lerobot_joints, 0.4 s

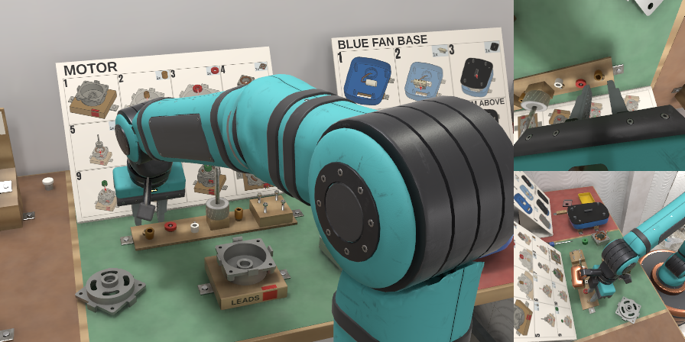R joints -2 -2 115 -7 45 17, 698 -1 56, 38 -7 -92, 19 98 0, 28. Camera -180 280 655, 76 -43 -49, -48 -88 2
{"j1.pos": -1.6, "j2.pos": -1.8, "j3.pos": 114.7, "j4.pos": -6.8, "j5.pos": 44.8, "j6.pos": 16.6, "grip.pos": 26}

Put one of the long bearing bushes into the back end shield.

{"j1.pos": -1.0, "j2.pos": -4.0, "j3.pos": 121.0, "j4.pos": -6.1, "j5.pos": 30.1, "j6.pos": 17.3, "grip.pos": 26}
